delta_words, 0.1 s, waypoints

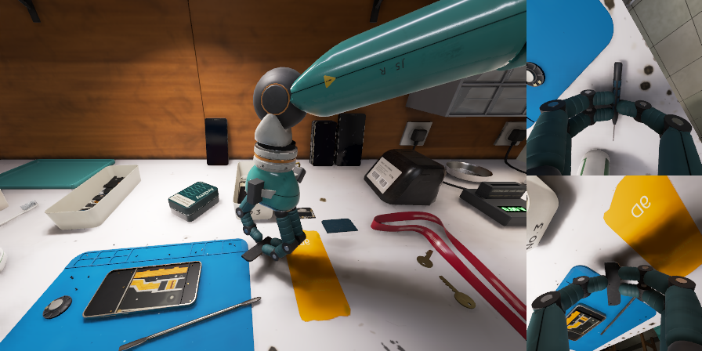R 2 266 237, -9 99 -11, 76 0 -65, 12, tips 0 -16 130, 12 13 131, -12 13 131. L -376 291 95, 1 100 2, -64 2 -77, 2, tips 0 12 130, 12 -8 131, -12 -8 131. Base. Head -1 29. Camera 1047, 0 48 88, 100 0 0

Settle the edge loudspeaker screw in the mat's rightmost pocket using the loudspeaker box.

R right 14 down 5 away 2 tipaway 5 ccw 26 tipright 4 close 12t500504499i500498499m500497499 L up 1 close 2t500496497i500504498m500505497 B500500500 E500497
